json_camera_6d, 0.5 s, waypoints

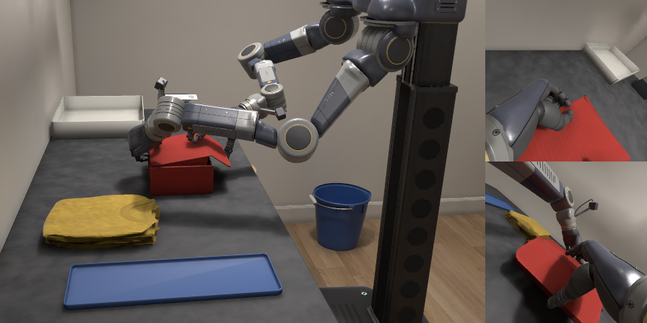R -88 -40 1573, -50 86 -1, -69 -41 -59, 96, tips 18 -14 122, 21 99 126, 4 103 125, -13 101 122, -28 101 104. L -239 -47 1580, 20 28 94, 97 -15 -16, 11, tips 17 -38 121, 21 -59 123, 4 -69 126, -13 -68 122, -28 -66 109. Base. Camera 1355, 3 -94 -33
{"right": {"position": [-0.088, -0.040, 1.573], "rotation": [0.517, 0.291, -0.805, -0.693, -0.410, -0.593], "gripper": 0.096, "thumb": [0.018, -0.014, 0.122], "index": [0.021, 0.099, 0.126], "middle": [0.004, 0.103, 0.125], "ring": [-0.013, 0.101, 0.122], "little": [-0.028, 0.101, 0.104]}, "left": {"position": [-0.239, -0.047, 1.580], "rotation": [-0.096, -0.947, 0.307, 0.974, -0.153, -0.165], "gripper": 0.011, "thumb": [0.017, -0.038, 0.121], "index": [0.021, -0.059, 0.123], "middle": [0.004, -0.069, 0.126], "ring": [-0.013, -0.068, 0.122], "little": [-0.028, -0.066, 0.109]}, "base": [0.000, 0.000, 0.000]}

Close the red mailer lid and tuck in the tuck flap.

{"right": {"position": [-0.111, -0.064, 1.562], "rotation": [0.517, 0.294, -0.804, -0.700, -0.395, -0.595], "gripper": 0.046, "thumb": [0.016, 0.031, 0.125], "index": [0.021, 0.082, 0.129], "middle": [0.004, 0.093, 0.126], "ring": [-0.013, 0.098, 0.122], "little": [-0.028, 0.099, 0.105]}, "left": {"position": [-0.241, -0.050, 1.577], "rotation": [-0.097, -0.947, 0.308, 0.973, -0.155, -0.170], "gripper": 0.000, "thumb": [0.019, -0.063, 0.110], "index": [0.020, -0.045, 0.118], "middle": [0.005, -0.052, 0.120], "ring": [-0.012, -0.062, 0.120], "little": [-0.027, -0.059, 0.109]}, "base": [0.000, 0.000, 0.000]}
